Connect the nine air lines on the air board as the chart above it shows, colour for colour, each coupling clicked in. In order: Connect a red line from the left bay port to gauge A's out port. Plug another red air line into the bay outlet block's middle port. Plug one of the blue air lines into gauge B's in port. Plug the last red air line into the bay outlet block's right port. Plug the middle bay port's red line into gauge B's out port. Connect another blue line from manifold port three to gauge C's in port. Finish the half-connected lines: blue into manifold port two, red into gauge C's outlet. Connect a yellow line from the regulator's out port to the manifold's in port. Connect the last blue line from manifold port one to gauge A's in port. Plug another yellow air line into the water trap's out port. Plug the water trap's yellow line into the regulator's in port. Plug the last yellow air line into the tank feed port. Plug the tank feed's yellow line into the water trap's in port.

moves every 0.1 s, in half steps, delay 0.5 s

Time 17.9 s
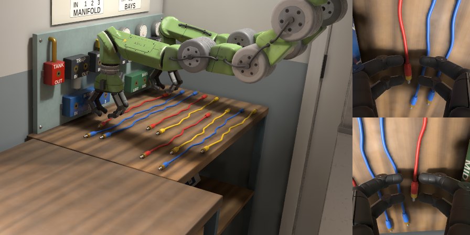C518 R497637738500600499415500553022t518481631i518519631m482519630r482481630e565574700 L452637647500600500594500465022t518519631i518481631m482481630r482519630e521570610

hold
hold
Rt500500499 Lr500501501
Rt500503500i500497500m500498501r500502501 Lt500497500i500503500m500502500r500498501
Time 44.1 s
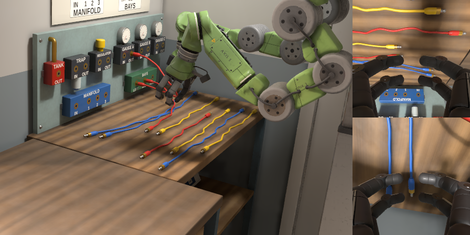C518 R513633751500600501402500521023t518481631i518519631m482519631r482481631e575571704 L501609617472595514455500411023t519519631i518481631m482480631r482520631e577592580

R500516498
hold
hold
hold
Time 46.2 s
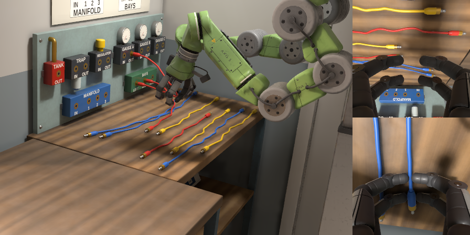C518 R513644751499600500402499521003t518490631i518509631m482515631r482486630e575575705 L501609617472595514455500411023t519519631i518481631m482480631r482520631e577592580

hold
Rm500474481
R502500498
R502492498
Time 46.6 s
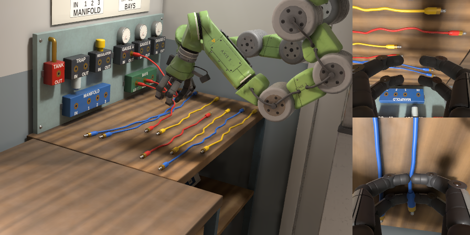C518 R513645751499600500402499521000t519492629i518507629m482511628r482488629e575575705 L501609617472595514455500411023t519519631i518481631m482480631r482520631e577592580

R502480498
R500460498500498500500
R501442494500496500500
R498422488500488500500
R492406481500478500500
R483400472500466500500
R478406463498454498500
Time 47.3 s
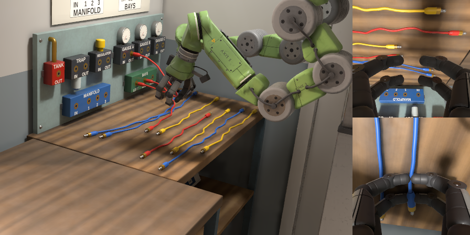C518 R513643751499600500402499521000t519492629i518507629m482511628r482488629e575574705 L501609617472595514455500411023t519519631i518481631m482480631r482520631e577592580

R473418456498444498500e475460489
R470426450498438498500e473466487
R468432448498434500500
R468434448498434500500
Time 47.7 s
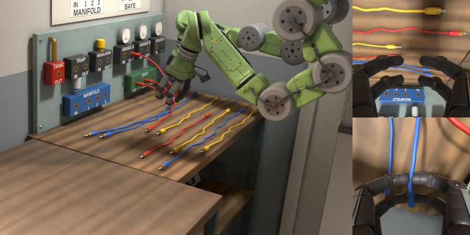C518 R511624748499600500400499509000t519492629i518507629m482511628r482488629e575565702 L501609617472595514455500411023t519519631i518481631m482480631r482520631e577592580

R470434446498434498500
R472438448500436498500
R472456452500440500500
R475478459498446500500
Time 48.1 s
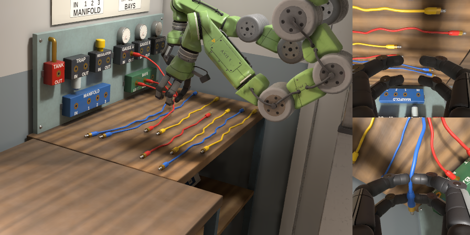C518 R505607739500600500406500467000t519492629i518507630m482511628r482488629e570558699 L501609617472595514455500411023t519519631i518481631m482480631r482520631e577592580

R477502471498460500500
R482520484498476500500
R484526496500490500500
R483522504
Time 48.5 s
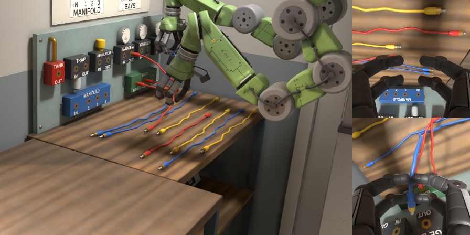C518 R498594728501600500433500426000t519492629i518507630m482511628r482488629e565550695 L501609617472595514455500411023t519519631i518481631m482480631r482520631e577592580

R489512507500500502500
R494504503
hold
hold
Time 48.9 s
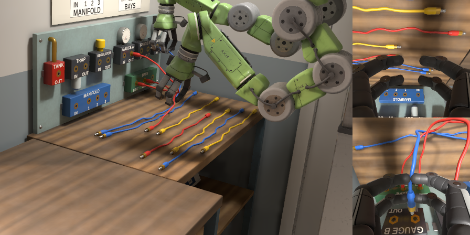C518 R493595722502600499453500412000t519492629i518507630m482511628r482488629e561551694 L501609617472595514455500411023t519519631i518481631m482480631r482520631e577592580

R502498500
hold
hold
R494498501502502500500
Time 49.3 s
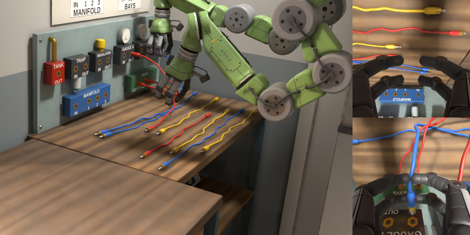C518 R490599724501600499455499411000t519492629i518507630m482511628r482488629e559552695 L501609617472595514455500411023t519519631i518481631m482480631r482520631e577592580

R485498504504504502500
R481498506
R485498506
R487496506t500519486
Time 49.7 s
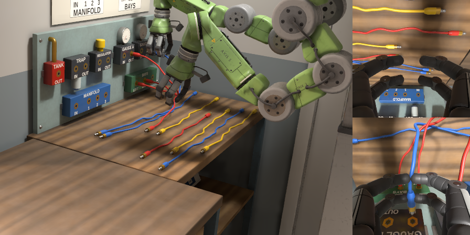C518 R490599724501600499455499411000t519492630i518507630m482511628r482488629e559553695 L501609617472595514455500411023t519519631i518481631m482480631r482520631e577592580

R489498507
R496498503
Ri500471476
hold
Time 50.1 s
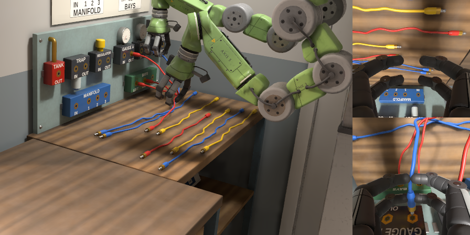C518 R487599725500600500453500412000t519492630i518507630m482511628r482488629e557552695 L501609617472595514455500411023t519519631i518481631m482480631r482520631e577592580

hold
R494498503
R485496508
R481494510
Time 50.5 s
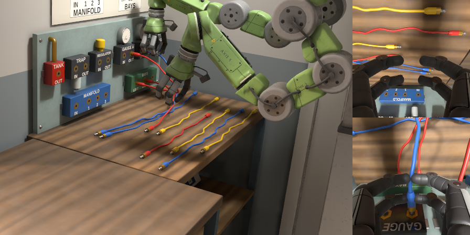C518 R484599726500600500453500412000t519492630i518507630m482511628r482488629e554550697 L501609617472595514455500411023t519519631i518481631m482480631r482520631e577592580

R481496510
R481496508
R487498506
R492496503
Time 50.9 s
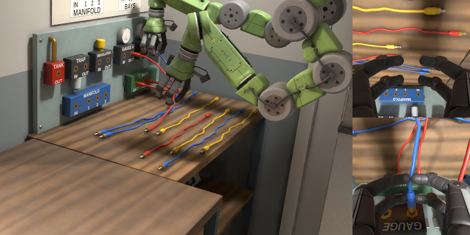C518 R484599726500600500453500412000t519492630i518507630m482511628r482488629e554549697 L501609617472595514455500411023t519519631i518481631m482480631r482520631e577592580

R496496501
R502498500
R506500497e508512499
R506498497e504508500
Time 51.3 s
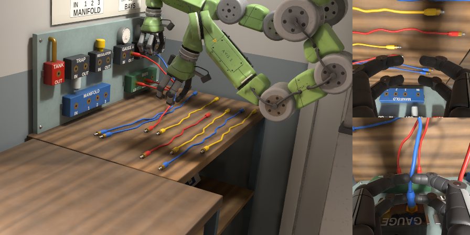C518 R482599728501600500453501412000t519492630i518507630m482511628r482488629e551546698 L502609617472595514455500411023t519519631i518481631m482480631r482520631e577592580

Re500500502
R502498500
R498498502
hold
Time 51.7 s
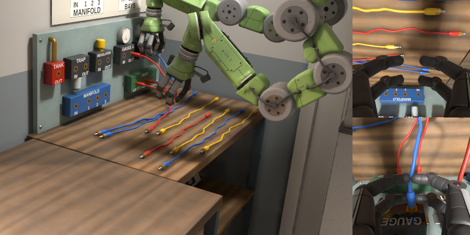C518 R482599727500600501453500412000t519492630i518507630m482511628r482488629e552548697 L501609617472595514455500411023t519519631i518481631m482480631r482520631e577592580

hold
hold
hold
R500498500t500518486i500471477r500528480
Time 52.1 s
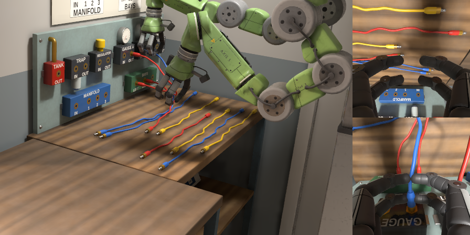C518 R482599727500600500453500412000t519492630i518507630m482511628r482488629e552549697 L501609617472595514455500411023t519519631i518481631m482480631r482520631e577592580

Rt500511491i500480485m500482488r500520487 L502498500
Rt500498498i500498496m500497498r500505497
Rt500490501i500510501m500507502r500494501
Rt500490501i500513501m500509502r500493501 L502500498
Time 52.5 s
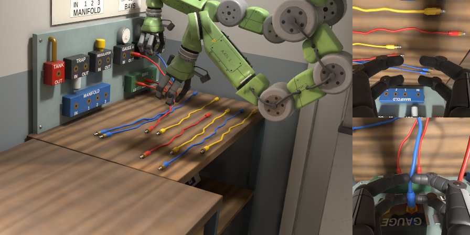C518 R482599727500600501453500412000t519492630i518507630m482511628r482488629e552548698 L501609617472595514455500411023t519519631i518481631m482480631r482520631e577592580

Rt500491501i500512501m500509502r500493501
R504494499t500497501i500505501m500504501r500497501 L502500500
R506486497i500501500 L502498500
R513476496t500501500m500499500r500501500
R519468490500502500500
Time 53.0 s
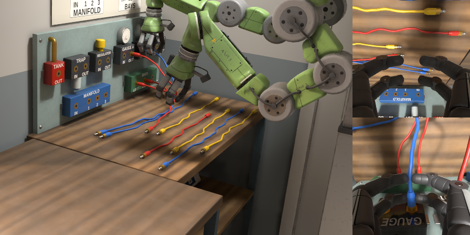C518 R482599728500600501453500412005t519488629i518509629m482513629r482486629e552548698 L501609617472595514455500411023t519519631i518481631m482480631r482520631e577592580

R530462482500508500500
R544460473500518500500
R557466461500532502500e548504474
R569476450500546504500e560520467
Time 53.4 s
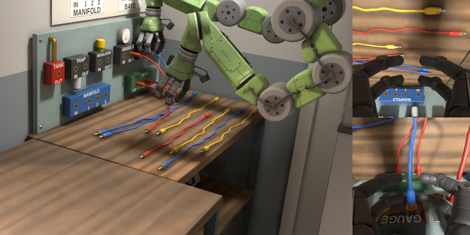C518 R481597728500600500453500412023t519480631i518520631m482520631r482480631e552547697 L501609617472595514455500411023t519519631i518481631m482480631r482520631e577592580

R576490443499558508500e576532459
R578502439499564512500
R578518439498564514500
R576530441496564514500
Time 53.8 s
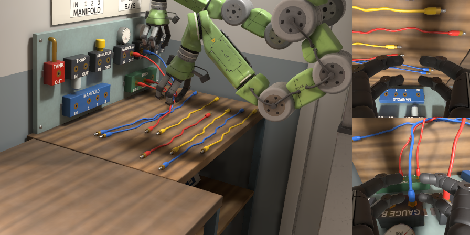C518 R487590724499600501447500415023t519481631i518519631m482519631r482481631e557546695 L501609617472595514455500411023t519519631i518481631m482480631r482520631e577592580

R576546441492566515500
R576564441490566515500
R574576441487564504500
R572582442485560494500
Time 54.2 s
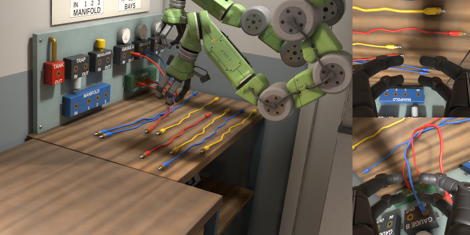C518 R502587712491600503418495443023t519481631i518519631m482519631r482481631e575553685 L501609617472595514455500411023t519519631i518481631m482480631r482520631e577592580

R565592450483554488500
R556602457486548484500
R542598467490538483500
R531586474494528483500
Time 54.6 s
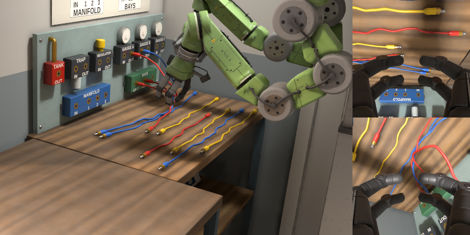C518 R519599698480598507402481494023t519481631i518519631m482519631r482481631e599577674 L501609617472595514455500411023t519519631i518481631m482480631r482520631e577592580

R522562483496518485500
R513540490497510490500
R507516495
R504504499
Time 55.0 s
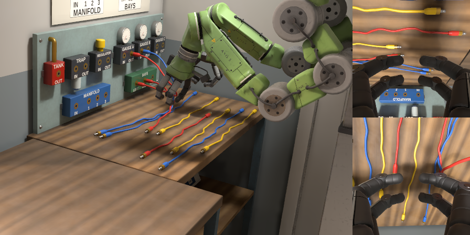C518 R532619687490599503406490533023t519481631i518519631m482519631r482481631e610583670 L501609617472595514455500411023t519519631i518481631m482480631r482520631e577592580

R502500500500500500500
hold
hold
R502498498
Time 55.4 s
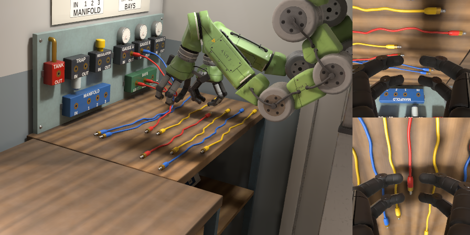C518 R536631684500600501410499544023t519481631i518519631m482519631r482481631e610585670 L501609617472595514455500411023t519519631i518481631m482480631r482520631e577592580

hold
R502504498
R502512500
R500524502
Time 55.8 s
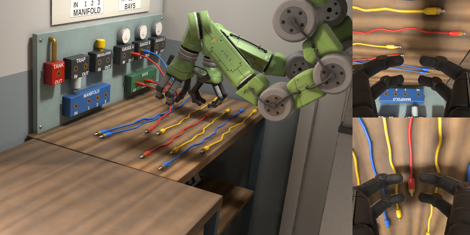C518 R536631684500600500410500544023t519481631i518519631m482519631r482481631e610585670 L501609617472595514455500411023t519519631i518481631m482480631r482520631e577592580

R500538502
R500544502498502500500
R500540502
R502532500500500502500
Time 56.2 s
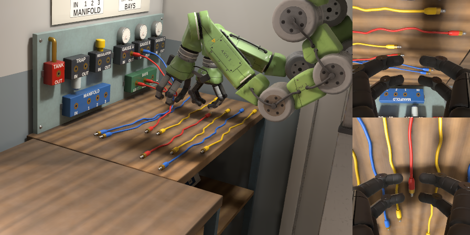C518 R536633684500600500410500544023t519481631i518519631m482519631r482481631e610586670 L501609617472595514455500411023t519519631i518481631m482480631r482520631e577592580

R502522498
R502512498
hold
R502504500
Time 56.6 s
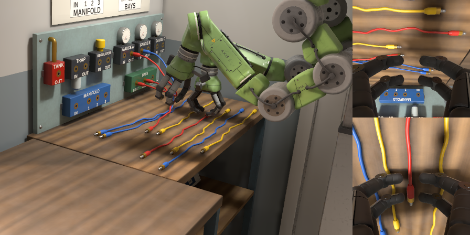C518 R536641684501600499411501545023t519481631i518519631m482519631r482481631e610590670 L501609617472595514455500411023t519519631i518481631m482480631r482520631e577592580

L500500500
hold
Rt500505500i500495500m500495500r500505500
hold
